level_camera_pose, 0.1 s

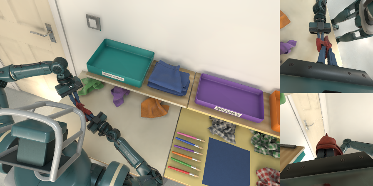R -241 951 569, -81 -12 57, -58 10 -81, 4. L -257 830 554, 23 94 -26, -75 0 -66, 8. Base. Camera 1167, 5 80 60, 100 -7 0
R440738392419488557442510419004 L436707388523594474425500434008 B500500500

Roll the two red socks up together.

R440738392419488557442522422000 L436708388523594475426500433008
